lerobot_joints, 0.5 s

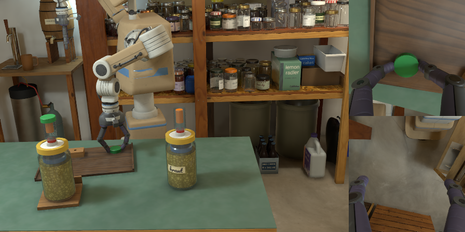R joints 154 23 -123 105 -74 53 72, 341 -225 298, 0 0 -100, 0 100 0, 126, tips 0 -74 146, 0 74 147. L joints 31 108 -50 131 -65 -1 -52, 180 502 26, 0 0 -100, 99 16 0, 36, tips 0 26 146, 0 -27 146. Torso joints 475. Base. Camera 224 1935 668, -18 -92 -35, -98 20 -5
{"right_j1.pos": 154.2, "right_j2.pos": 23.1, "right_j3.pos": -123.0, "right_j4.pos": 104.6, "right_j5.pos": -73.6, "right_j6.pos": 53.2, "right_j7.pos": 72.4, "right_grip.pos": 100, "right_thumb_x.pos": 0.0, "right_thumb_y.pos": -74.4, "right_thumb_z.pos": 146.1, "right_index_x.pos": 0.0, "right_index_y.pos": 73.6, "right_index_z.pos": 146.7, "left_j1.pos": 30.9, "left_j2.pos": 108.0, "left_j3.pos": -50.4, "left_j4.pos": 130.8, "left_j5.pos": -65.0, "left_j6.pos": -0.7, "left_j7.pos": -52.1, "left_grip.pos": 29, "left_thumb_x.pos": 0.0, "left_thumb_y.pos": 25.7, "left_thumb_z.pos": 145.5, "left_index_x.pos": 0.0, "left_index_y.pos": -27.2, "left_index_z.pos": 146.1, "t1.pos": 474.6, "forward.pos": 0.0, "left.pos": 0.0, "turn_left.pos": 0.0}

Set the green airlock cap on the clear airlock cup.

{"right_j1.pos": 154.4, "right_j2.pos": 23.0, "right_j3.pos": -123.1, "right_j4.pos": 104.4, "right_j5.pos": -73.7, "right_j6.pos": 53.4, "right_j7.pos": 72.0, "right_grip.pos": 100, "right_thumb_x.pos": 0.0, "right_thumb_y.pos": -74.4, "right_thumb_z.pos": 146.1, "right_index_x.pos": 0.0, "right_index_y.pos": 73.6, "right_index_z.pos": 146.8, "left_j1.pos": 31.0, "left_j2.pos": 117.0, "left_j3.pos": -37.7, "left_j4.pos": 134.3, "left_j5.pos": -69.6, "left_j6.pos": 12.7, "left_j7.pos": -49.5, "left_grip.pos": 17, "left_thumb_x.pos": 0.0, "left_thumb_y.pos": 12.1, "left_thumb_z.pos": 141.9, "left_index_x.pos": 0.0, "left_index_y.pos": -7.2, "left_index_z.pos": 140.0, "t1.pos": 472.9, "forward.pos": 0.0, "left.pos": 0.0, "turn_left.pos": 0.0}
